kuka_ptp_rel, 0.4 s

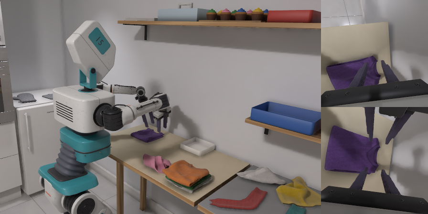R joints 97 4 -111 52 -74 58 -46, 652 9 842, 27 22 -94, 96 0 28, 51. L joints 90 23 -95 63 88 -70 -51, 653 135 842, 26 -13 -96, 97 -1 26, 51. Torso joints 287. Base. Camera -647 -1195 1514, 70 66 -28, 69 -72 4

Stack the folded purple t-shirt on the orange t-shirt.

R: PTP_REL {A1 3.25, A2 1.94, A3 0.94, A4 4.12, A5 0.73, A6 2.45, A7 2.01}
L: PTP_REL {A1 2.22, A2 2.06, A3 1.51, A4 3.47, A5 1.12, A6 -3.33, A7 1.21}
